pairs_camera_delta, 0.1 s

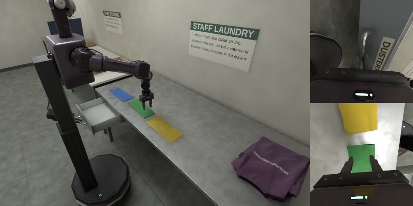R -62 33 1458, 4 84 54, -83 32 -45, 50. L -688 170 1632, 77 26 58, 42 -89 -16, 12. Base. Camera 1693, -4 -84 -54

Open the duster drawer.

R: position x=+0 y=+0 z=+0 | L: position x=-2 y=+0 z=+1 rotation rx=+0.2 ry=-0.4 rz=+0.3 grip=+17 | base forward=+0 left=+0 turn_left=+0.0
